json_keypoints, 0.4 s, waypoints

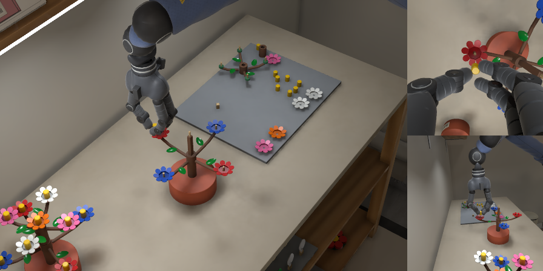R 903 64 197, -4 1 -100, -99 13 4, 5, tips 0 -16 176, 15 14 178, -15 10 177. Base. Camera 306 1153 1390, 27 -65 -71, -93 -36 -3
{"arm": {"points": [907.6, 63.0, 316.6, 915.7, 62.0, 196.2, 890.8, 65.3, 197.1], "thumb": [0.0, -15.6, 176.1], "index": [15.2, 14.2, 178.0], "middle": [-15.2, 9.7, 177.0]}, "base": [0.0, 0.0, 0.000]}

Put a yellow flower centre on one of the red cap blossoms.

{"arm": {"points": [906.3, 61.1, 315.4, 914.0, 60.2, 195.1, 891.7, 63.2, 195.8], "thumb": [0.0, -14.9, 175.6], "index": [15.2, 12.1, 177.4], "middle": [-15.2, 10.3, 176.9]}}
